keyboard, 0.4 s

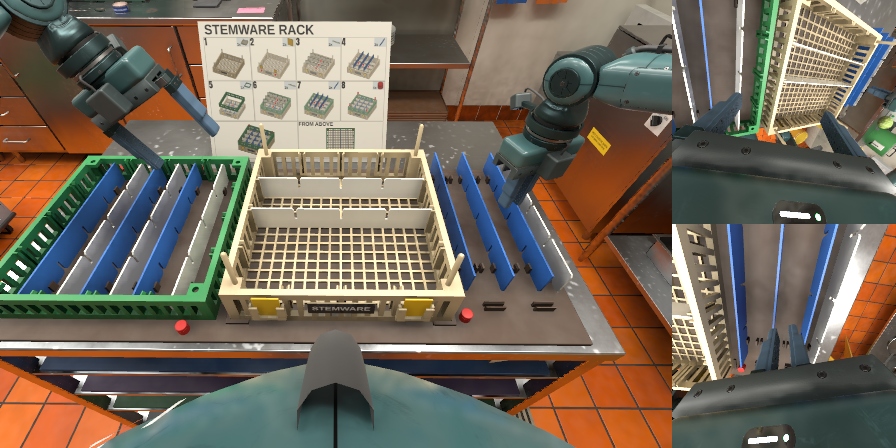R 302 392 412, -1 100 0, 94 1 34, 15. L -230 286 416, 50 86 0, 86 -50 0, 110. Base. Head 0 48. Camera 504, 0 74 67, 100 0 0

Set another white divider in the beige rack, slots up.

R> d67 f14 e18
